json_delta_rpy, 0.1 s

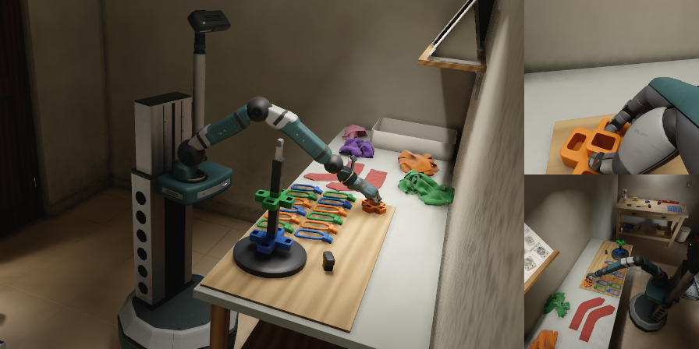R 734 342 897, 19 63 -76, 96 -29 0, 13, tips 15 26 124, 15 65 125, 6 43 69. Base. Camera 1332 -1405 1727, -51 77 -39, 82 57 7

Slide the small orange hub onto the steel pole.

{"arm": {"position": {"x": 0.0, "y": 0.0, "z": 7.0}, "grip": 0.00}}
